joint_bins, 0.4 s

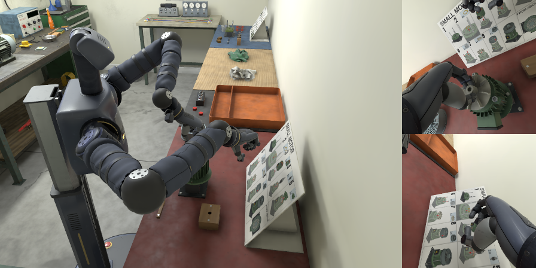R joints 125 67 -120 119 82 -36 8, 540 -219 244, 35 0 -94, 65 72 25, 10, tips 17 29 106, 18 64 108, 7 43 74, -10 41 66, -22 39 60. L joints 120 8 -103 124 75 -80 114, 386 -54 203, 1 0 -100, -100 9 -1, 13, tips 15 -32 124, 23 -61 125, 6 -61 124, -10 -43 56, -22 -42 51. Torso joints 695. Base. Camera 215 -1022 873, 17 83 -54, 98 -21 -1

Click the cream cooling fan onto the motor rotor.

128 128 128 127 129 128 127 26 128 128 128 128 128 128 128 128 128 128 128 128 128 128 128 126 127 126 128 125 129 129 0 128 125 127 128 128 128 128 130 127 128 128 128 128 128 128 128 128 128 128
